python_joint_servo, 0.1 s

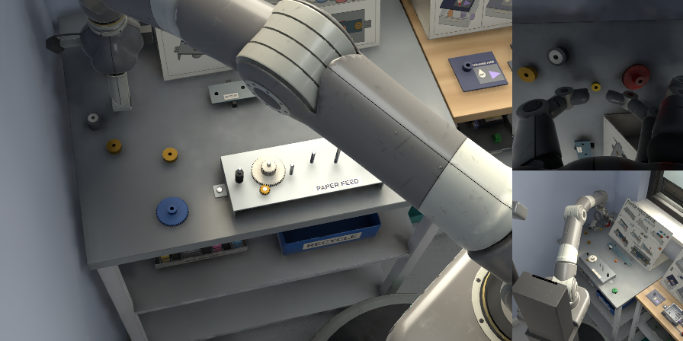R joints -16 63 -19 56 -2 72 15, 790 85 28, 4 -2 -100, 80 -59 4, 25, tips 0 -25 158, 30 121 160, 0 23 160, -30 120 161. Torso joints 682. Base. Camera 144 446 1004, 32 -37 -87, -71 -70 4
arm.servo_j([-0.283, 1.104, -0.338, 0.983, -0.027, 1.250, 0.268])
arm.gripper.move(0.025)
arm.move_thumb(0.000, -0.025, 0.158)
arm.move_index(0.030, 0.121, 0.160)
arm.move_middle(0.000, 0.023, 0.160)
arm.move_ring(-0.030, 0.120, 0.161)
torso.move(0.682)
base.move(0.000, 0.000, 0.000)

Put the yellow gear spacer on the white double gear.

arm.servo_j([-0.281, 1.115, -0.336, 0.982, -0.022, 1.237, 0.273])
arm.move_index(0.030, 0.126, 0.156)
arm.move_ring(-0.030, 0.123, 0.158)
